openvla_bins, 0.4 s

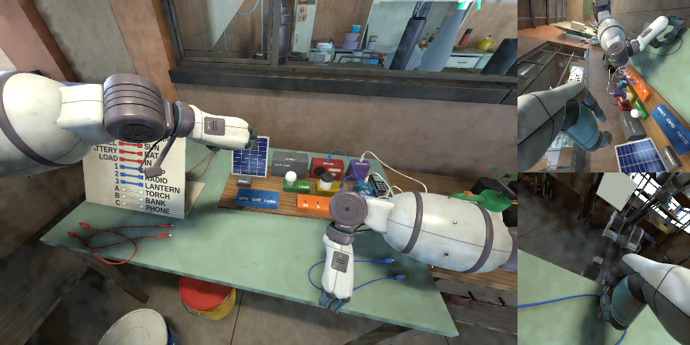R 192 327 514, -1 77 64, -36 59 -72, 0, tips 24 49 134, 28 65 136, 9 54 93. L -49 -72 504, 16 5 99, -99 3 16, 11, tips 21 -36 153, 23 -81 155, 8 -54 93. Base. Camera 585, 0 -75 -66

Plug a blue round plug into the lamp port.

128 114 115 128 128 128 0 128 129 127 128 126 127 129 127 125 128 128 128 128 128 128 24 128 128 128 128 128 128 128 128 128 128 128 128
